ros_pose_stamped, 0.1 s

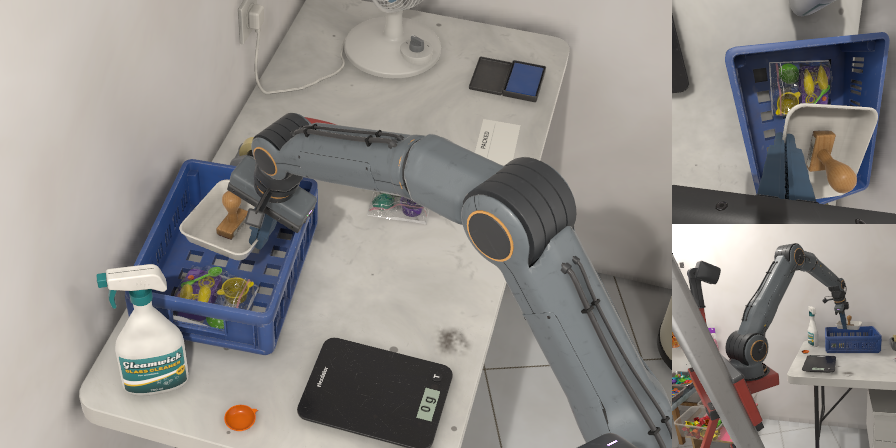R 803 218 899, 31 5 -95, 79 55 29, 1. Camera -367 701 2219, 62 -33 -71, -46 -89 1
pose: {position: {x: 0.8029, y: 0.2180, z: 0.8991}, orientation: {x: 0.466, y: 0.871, z: 0.098, w: 0.123}}
gripper: {position: 0.0009}

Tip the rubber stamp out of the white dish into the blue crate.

pose: {position: {x: 0.8052, y: 0.2231, z: 0.9000}, orientation: {x: 0.471, y: 0.869, z: 0.112, w: 0.100}}
gripper: {position: 0.0004}
